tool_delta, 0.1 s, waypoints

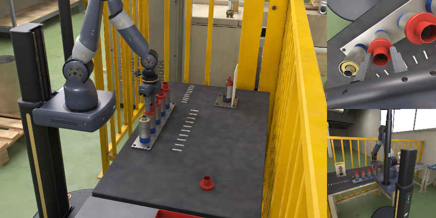R -55 772 1542, 1 100 0, 51 0 86, 36. Base. Camera 908, 0 45 89, 100 0 0

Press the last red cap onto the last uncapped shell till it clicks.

R500500485500501499500 B500500500
